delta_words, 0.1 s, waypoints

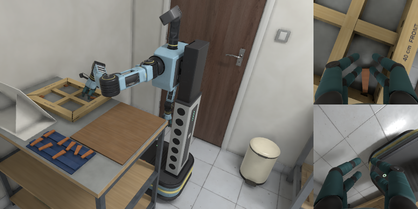R 189 1261 1664, 0 100 0, 44 0 -90, 20, tips 19 -18 131, 19 18 131, -19 18 131, -19 -18 131. L -388 758 1267, -38 92 7, 17 0 98, 27, tips 19 21 131, 19 -22 131, -19 -16 132, -19 16 133. Base. Camera 1634, 4 53 85, 100 -8 0

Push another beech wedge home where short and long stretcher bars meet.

R right 1 open 1t500500500i500500500m500500500r500500500 L right 8 near 4 tipright 1 close 1i500501500m500513496r500486495 B500500500
